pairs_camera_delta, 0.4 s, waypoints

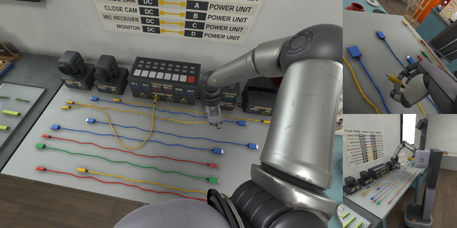R 190 32 663, 18 33 93, 10 93 -35, 2, tips 15 28 90, 16 47 92, 6 38 53, -8 36 47. Base. Head -10 59. Camera 622, 0 -52 -86

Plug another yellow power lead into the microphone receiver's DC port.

position x=-12 y=+3 z=-6 rotation rx=+0.1 ry=-14.8 rz=-23.1 grip=-2 thumb thumb_x=+1 thumb_y=+11 thumb_z=-5 index index_x=+1 index_y=-11 index_z=-7 middle middle_x=+0 middle_y=+0 middle_z=+0 ring ring_x=+0 ring_y=+0 ring_z=+0 | base forward=+0 left=+0 turn_left=+0.0
